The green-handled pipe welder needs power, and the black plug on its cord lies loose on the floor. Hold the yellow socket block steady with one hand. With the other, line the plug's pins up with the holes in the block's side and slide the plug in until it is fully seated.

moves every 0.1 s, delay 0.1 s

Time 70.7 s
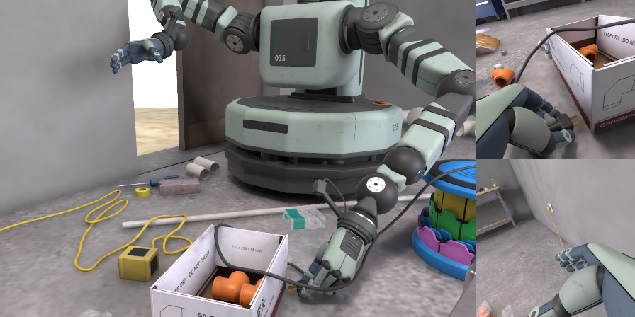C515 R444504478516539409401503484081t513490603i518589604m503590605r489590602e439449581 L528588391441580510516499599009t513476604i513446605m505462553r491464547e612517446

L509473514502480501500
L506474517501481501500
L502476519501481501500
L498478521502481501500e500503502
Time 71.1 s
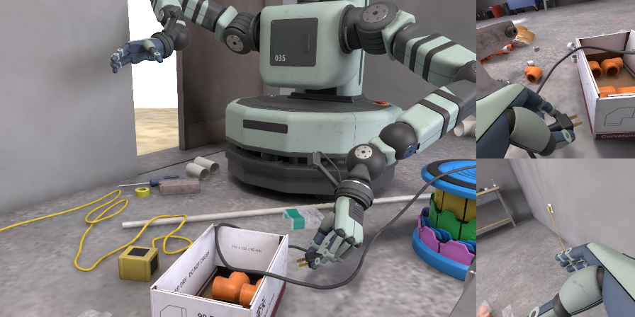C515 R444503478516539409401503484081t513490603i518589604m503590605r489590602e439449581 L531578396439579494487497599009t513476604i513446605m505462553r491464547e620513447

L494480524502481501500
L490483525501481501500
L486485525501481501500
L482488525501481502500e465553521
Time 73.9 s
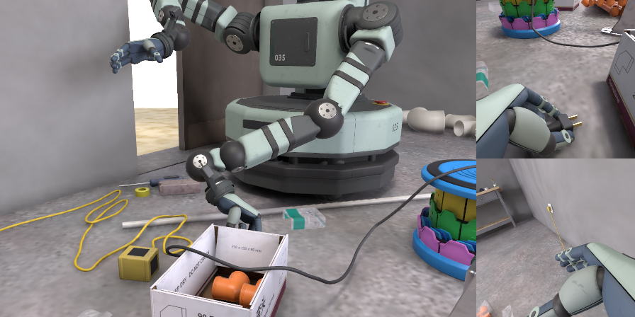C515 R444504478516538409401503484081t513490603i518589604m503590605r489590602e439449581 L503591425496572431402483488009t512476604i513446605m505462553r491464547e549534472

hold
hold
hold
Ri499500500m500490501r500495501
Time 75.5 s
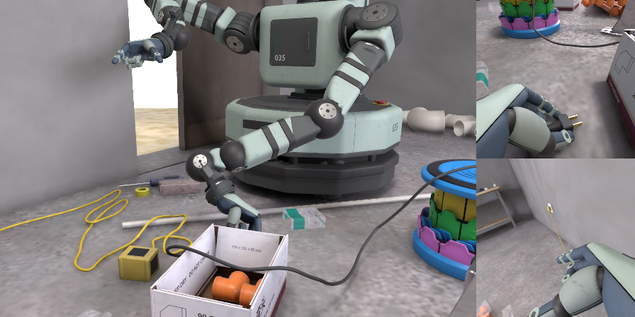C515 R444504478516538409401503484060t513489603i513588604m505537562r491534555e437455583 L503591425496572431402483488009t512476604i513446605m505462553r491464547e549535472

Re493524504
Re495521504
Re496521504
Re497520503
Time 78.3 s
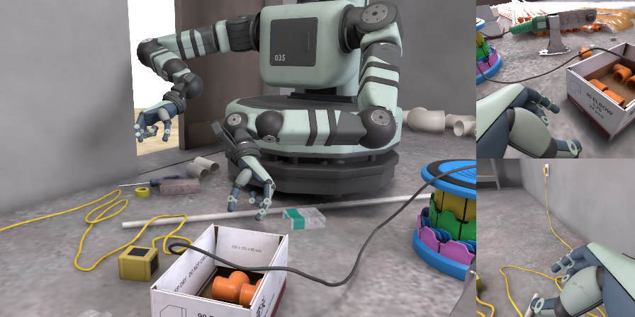C515 R452549478512569428401501484028t512511604i513567605m505537563r492534556e432499573 L503569424459574447415489551029t513489604i513432605m505463562r492467556e575537459

R524521483506500502500e517541468 L496478492499519499500
R528521480507500502500e526552467 L494478492499520499500
R532522476507500501500e534552466 L492479492499520499500
R535520472506500501500e537543464 L491480491499519499500
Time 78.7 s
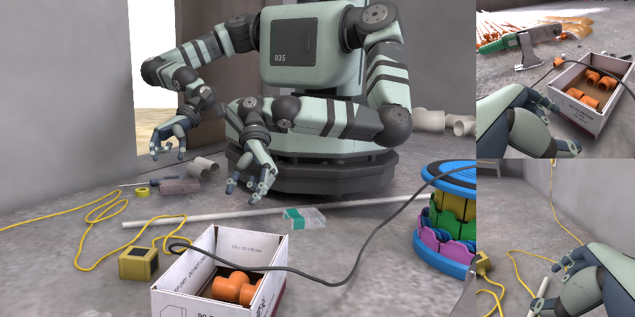C515 R462559471511575435401500484028t512511604i513567605m505537563r492534556e439515559 L501560422447575460433492574029t513489604i513432605m505463562r492467556e582535456

R538519469505500501500e535528460 L490482490499519499500
R540517467503500501500 L488483490499520499500
R541515467 L485484490499520499500
R540514466 L483487490499519500500
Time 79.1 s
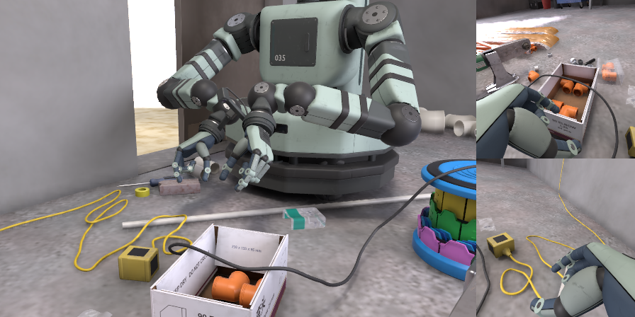C515 R477567458510580441401500484028t512511604i513567605m505537563r492534556e454527542 L496552418439576475456494590029t513489604i513432605m505463562r492467556e585535455

R539513465 L482489490499519500500e496492493
R539512465 L480492490498520500500e497483485
R536511467 L479495490498520500500e498475479
R532511470 L479499491498519500500e499472478
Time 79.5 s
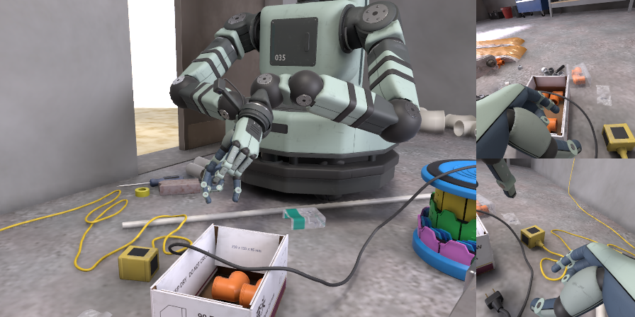C515 R494574443510580441401500484028t512511604i513567605m505537563r492534556e467524524 L488547414436576492484497599029t513489604i513432605m505463562r492467556e584531451

R528511473 L481503493498519500500e500472481
R523511477 L483507494498520500500e501474484
R515507485 L489506496499515500500e500482490
L496502498e500492496
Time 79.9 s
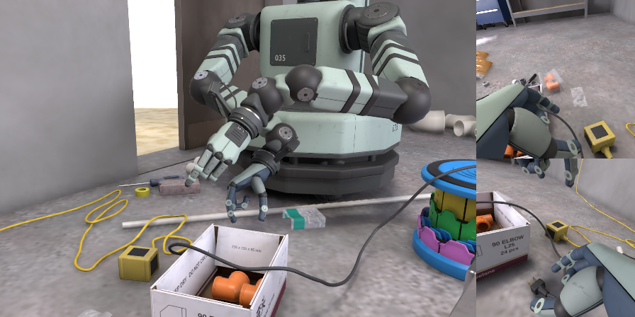C515 R506579431510580441401500484028t512511604i513567605m505537563r492534556e482521513 L480549412436577508512500599029t513489604i513432605m505463562r492467556e584520443

R501500499
L500499500
hold
hold
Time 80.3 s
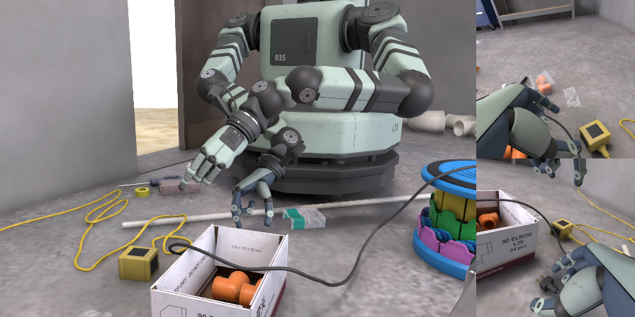C515 R508580430510580441401500484028t512511604i513567605m505537563r492534556e484520512 L479550412437577512518500598029t513489604i513432605m505463562r492467556e584518442

hold
R500498501 L499500501
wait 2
R499501500
R494505498500502500500
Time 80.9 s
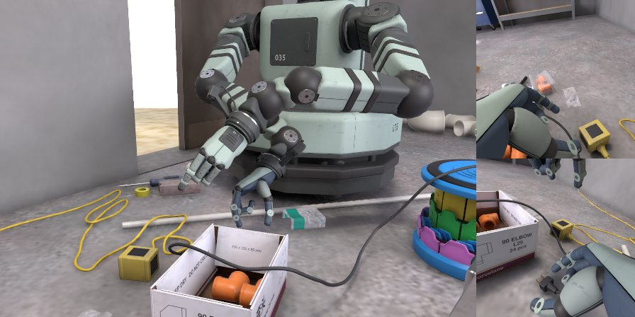C515 R508580430510580440401500484028t512511604i513567605m505537563r492534556e484520512 L479550412437577512518500598029t513489604i513432605m505463562r492467556e583518442

R489510497500503499500
R488514497499504498500
R490515497499504498500
R493516498499504498500
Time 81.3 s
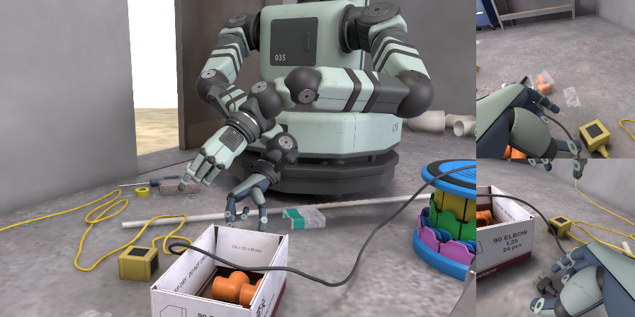C515 R504584429508580440401501488028t512511604i513567605m505537563r492534556e485520512 L479550412437577512518500598029t513489604i513432605m505463562r492467556e583518442

R495516499500504498500
R497514499
R500511499
R503506500
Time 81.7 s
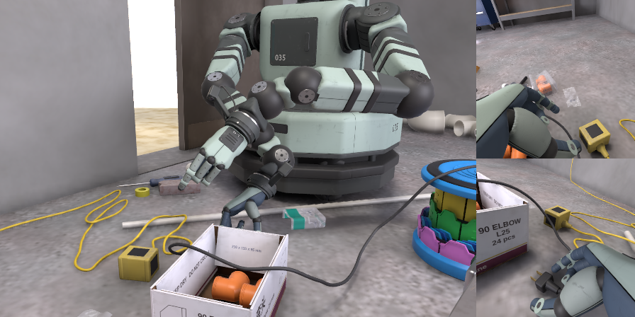C515 R502591428508579440400504492028t512511604i513567605m505537563r492534556e488522512 L479550412437577512518500598029t513489604i513432605m505463562r492467556e583518442

R507502500
R509500499
R509499499499499500500
R506499499
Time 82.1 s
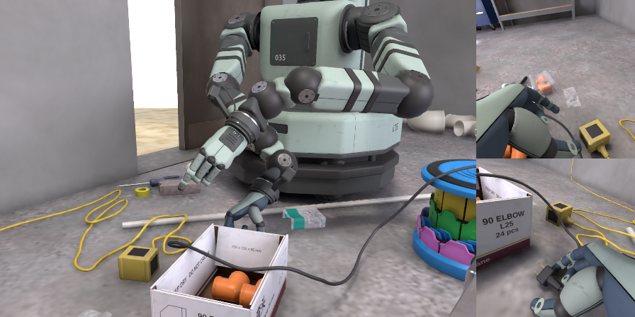C515 R504593427507579439400504492028t512511604i513568605m505537563r492534556e492522511 L479550412437577512518500598029t513489604i513432605m505463562r492467556e583518442

hold
hold
hold
R493498502500500501500r500500499
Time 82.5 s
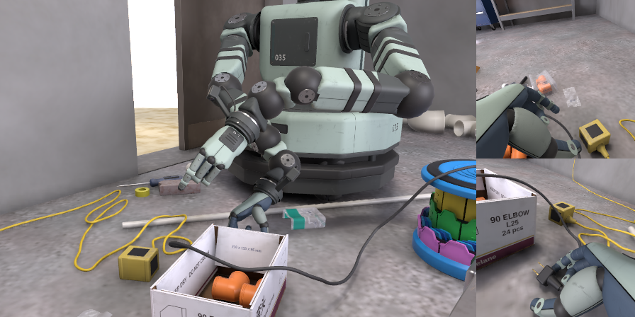C515 R506592427508579439400504491028t512511604i513568605m505537563r492534556e492522511 L479550412437577512518500598029t513489604i513432605m505463562r492467556e583518442

R485498504500499501500
R481498504500498501500
R481498504
R483498503500498501500r500500501
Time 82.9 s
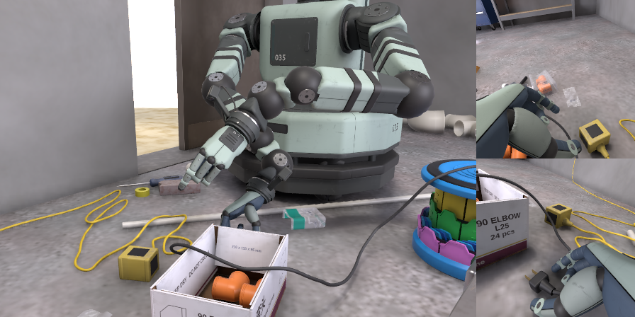C515 R501592428508579439401502490028t512511604i513568605m505537563r492534555e487522512 L479550412437577512518500598029t513489604i513432605m505463562r492467556e583518442

R485499503
R487499502
R490499502499499500500
R500499502
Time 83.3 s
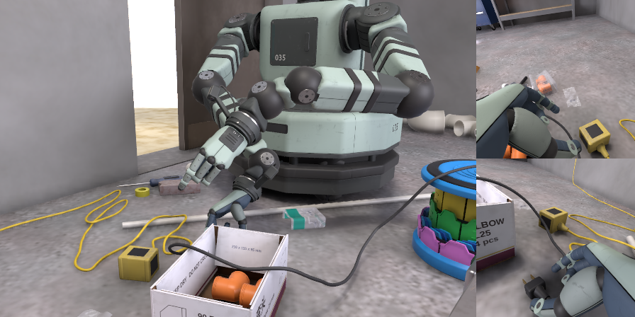C515 R494592429508579440401502488029t513511604i513568605m505537563r492534556e481521513 L479550412437577512518500598029t513489604i513432605m505463562r492467556e583518442

R510499502500500500500
R515500498
R512500495
hold
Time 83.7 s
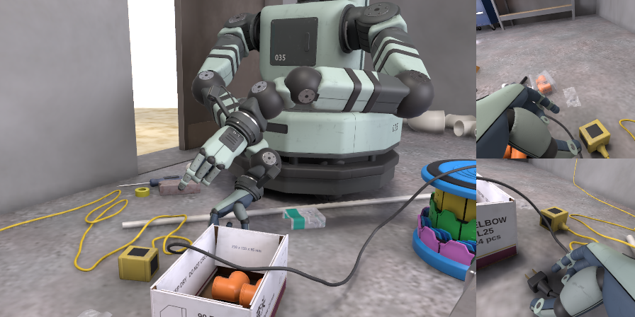C515 R497592430509579439401502488029t513511604i513568605m505537563r492534556e482521513 L479550412437577512518500598029t513489604i513432605m505463562r492467556e583518442

R502499499
hold
hold
hold
R498500499499505499500
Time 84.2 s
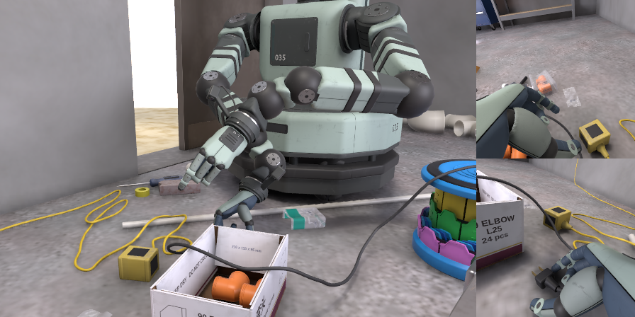C515 R498592429509579439401501488029t513511604i513568605m505537563r492534556e484521512 L479550412437577512518500598029t513489604i513432605m505463562r492467556e583518442

R497501498499510499500
R497501498499511499500
R496500498499511499500
R496501498499512499500
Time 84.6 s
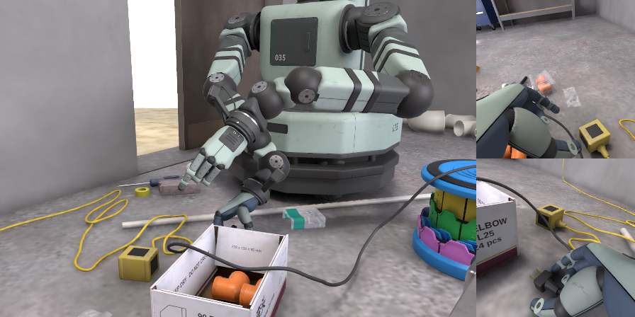C515 R497593428502578438400503500029t513511604i513568605m505537563r492534556e489522512 L479550412437577512518500598029t513489604i513432605m505463562r492467556e583518442

R498501499499509500500
R499499500500505500500
hold
hold
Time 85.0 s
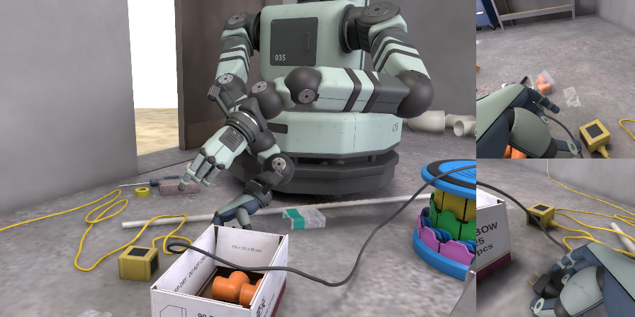C515 R496593427495578438401503512029t513511604i513568605m505537563r492534556e495523511 L479550412437577512518500598029t513489604i513432605m505463562r492467556e583518442

hold
Rt500503500i500498500
Rt500505500i500495500
R499499500
Rt500504500i500495500
Rt500504500i500496500
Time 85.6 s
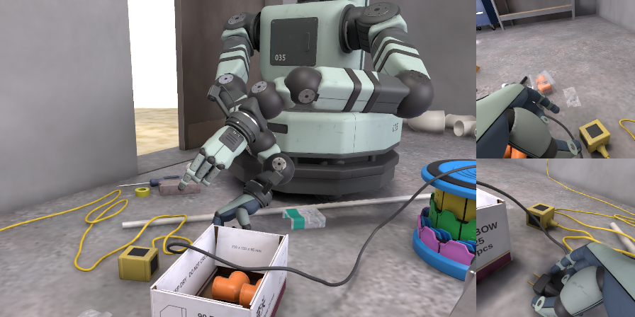C515 R496593427495578438401503512023t513515604i513564605m505537563r492534556e496523511 L479550412437577512518500598029t513489604i513432605m505463562r492467556e583518442

Rm500500499r500500499
Rt501516497i502485497m500500498r500500498
Rt502528491i503473490m500500497r500500497
Rt503529490i504473489m500500497
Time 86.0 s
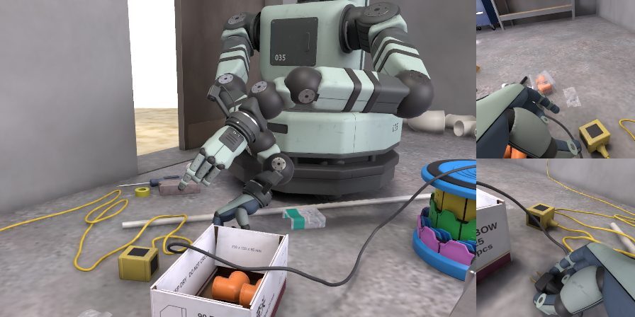C515 R496593427495578438401503512015t513520604i513558605m505536562r492534555e496523511 L479550412437577512518500598029t513489604i513432605m505463562r492467556e583518442

Rt499496501i500505501m500500502r500500501
Rt499495501i500507502m500500502r500499502
Rt499495501i500508502r500499502
Rm500500501
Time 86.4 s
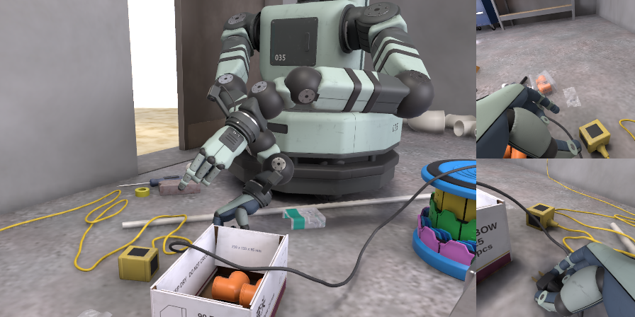C515 R496593427495578438401503512015t513520605i512558605m505536562r492534555e496523511 L479550412437577512518500598029t513489604i513432605m505463562r492467556e583518442

Rt500499500i500500499
Rt500501499i500498499r500501500
hold
R503498500499497501500t500501500
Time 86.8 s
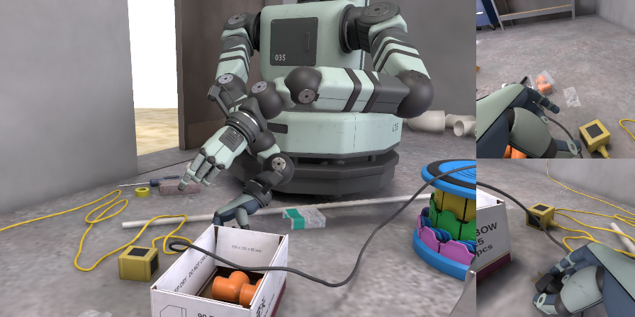C515 R496593427495578438401503512019t512517605i513561605m505536562r492533556e496523511 L479550412437577512518500598029t513489604i513432605m505463562r492467556e583518442

R506497501498493503500t500501500
R506498501497492504500
R505499500497495502500
R504500499498497500500
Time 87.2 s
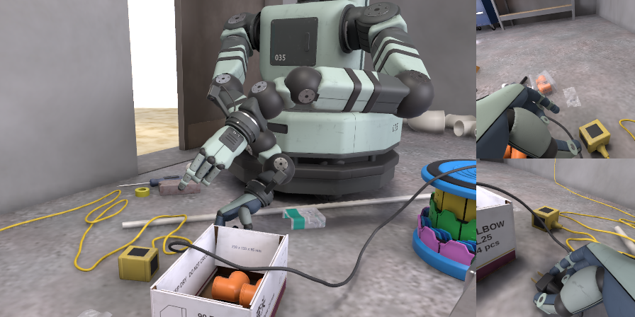C515 R498592427498576436400500504017t513518604i513560605m505536562r492534556e493523511 L479550412437577512518500598029t513489604i513432605m505463562r492467556e583518442

R504500498499497500500
hold
hold
Rr500499500
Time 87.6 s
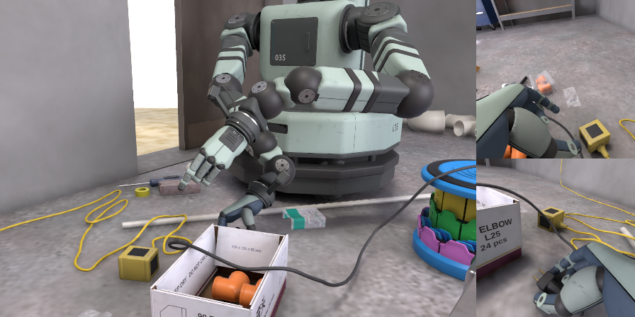C515 R499593427500575434400500500017t513519604i513560605m505536562r492534556e493523511 L479550412437577512518500598029t513489604i513432605m505463562r492467556e583518442

hold
hold
Rt500504500i500497500
Ri500496500
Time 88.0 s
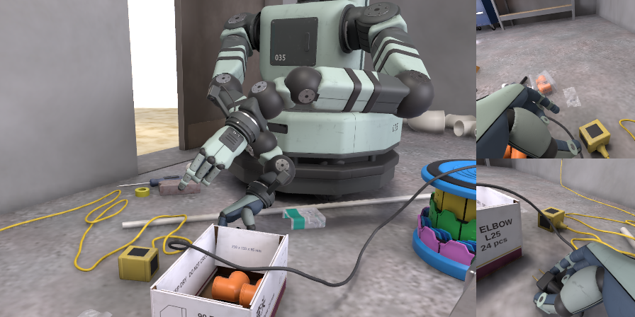C515 R499593427500575434400500500017t513519604i513560605m505536562r492533556e493523511 L479550412437577512518500598029t513489604i513432605m505463562r492467556e583518442

Rt500504500i500496500
Rt500502500i500498500
Rt500508498i501492498m500500499r500501499
Rt501514497i502487497m500500497r500500497
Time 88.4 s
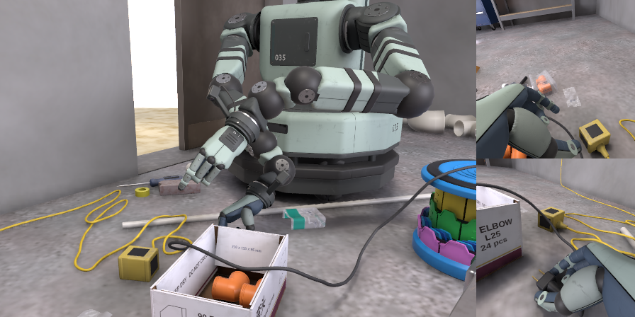C515 R499593427500575434400500500014t513521605i513559606m505536562r492533556e493523511 L479550412437577512518500598029t513489604i513432605m505463562r492467556e583518442

Rt501515496i502485496
Rm500500497r500500497
Rt501514496m500500497
Rr500500498
